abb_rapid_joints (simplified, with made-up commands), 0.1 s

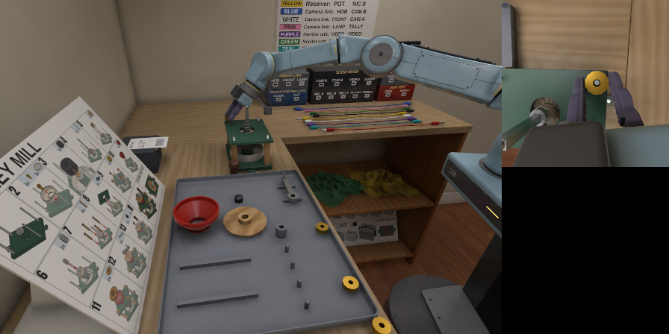R joints 22 73 19 33 -3 56 -68, 854 -168 123, 56 27 -79, 44 -90 0, 27. Torso joints 582. Camera 710 714 451, 8 -86 -50, -100 -9 0
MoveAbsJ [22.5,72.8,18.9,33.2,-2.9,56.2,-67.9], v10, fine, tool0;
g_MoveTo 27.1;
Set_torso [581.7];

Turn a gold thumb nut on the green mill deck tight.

MoveAbsJ [21.6,70.3,16.4,38.8,-1.1,48.5,-58.5], v300, fine, tool0;
g_MoveTo 21.2;
